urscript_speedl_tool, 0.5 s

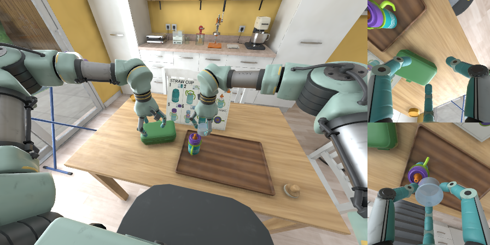R 93 414 402, 1 100 0, 95 -1 -30, 49, tips 0 -32 146, 29 17 146, -27 16 146. L -147 396 391, 0 100 0, -36 0 -93, 80, tips 0 48 147, 42 -24 147, -41 -24 147. Base. Camera 612, 0 69 73, 100 0 0

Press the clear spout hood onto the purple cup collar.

speedl(in_tool([-0.009, -0.032, 0.020, 0.00, 0.00, 0.00]), a=5) # right
rq_move(193) # right
set_thumb([0.000, 0.000, 0.000]) # right
set_index([0.000, 0.000, 0.000]) # right
set_middle([-0.002, -0.003, 0.000]) # right
speedl(in_tool([0.000, 0.000, 0.000, 0.00, 0.00, 0.00]), a=5) # left
rq_move(110) # left
set_thumb([0.000, 0.000, 0.000]) # left
set_index([0.000, 0.000, 0.000]) # left
set_middle([0.000, 0.000, 0.000]) # left
set_base([0.000, 0.000, 0.000])
